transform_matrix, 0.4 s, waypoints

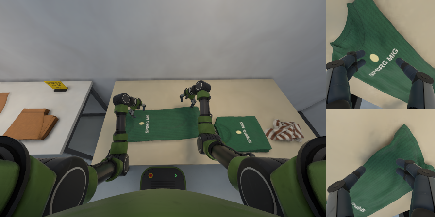R 642 -192 910, 0 0 -100, -56 -83 0, 68, tips 0 -43 146, 12 42 147, -12 42 146. L 549 188 910, 0 0 -100, 63 -78 0, 68, tips 0 43 146, 12 -42 147, -12 -42 146. Base. Head 0 57. Camera 104 0 1671, 54 0 -84, 0 -100 0
right matrix: 0.827 -0.563 -0.001 0.642 -0.563 -0.827 -0.001 -0.192 0.000 0.002 -1.000 0.910; gripper: 0.068; thumb: 0.000 -0.043 0.146; index: 0.012 0.042 0.147; middle: -0.012 0.042 0.146
left matrix: 0.777 0.630 0.004 0.549 0.630 -0.777 -0.002 0.188 0.002 0.004 -1.000 0.910; gripper: 0.068; thumb: 0.000 0.043 0.146; index: 0.012 -0.042 0.147; middle: -0.012 -0.042 0.146
base: 0.000 0.000 0.000
head: 0.001 1.002

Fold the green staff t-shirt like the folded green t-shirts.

right matrix: 0.985 -0.174 -0.003 0.620 -0.174 -0.985 -0.001 -0.074 -0.003 0.001 -1.000 0.884; gripper: 0.069; thumb: 0.000 -0.044 0.146
left matrix: 0.967 0.255 -0.002 0.453 0.255 -0.967 0.002 0.048 -0.001 -0.002 -1.000 0.884; gripper: 0.069; index: 0.012 -0.043 0.147
head: -0.001 1.003
